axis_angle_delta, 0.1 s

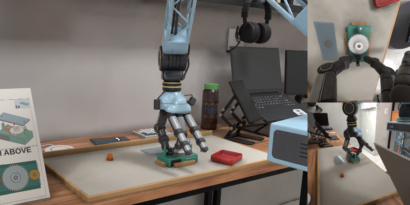R 620 16 78, -5 1 -100, -98 18 5, 28, tips 0 -27 176, 30 125 157, 0 24 178, -30 123 159. Base. Camera -203 962 422, 68 -71 -16, -72 -70 5

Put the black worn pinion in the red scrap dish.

position: 0.0 0.0 -0.5; rotation: 0.45 -0.89 0.00 0.1; gripper: 2.8; thumb: 0.0 0.0 0.0; index: 0.0 0.0 0.0; middle: 0.0 0.0 0.0; ring: 0.0 0.2 -0.2
base: 0.0 0.0 0.0
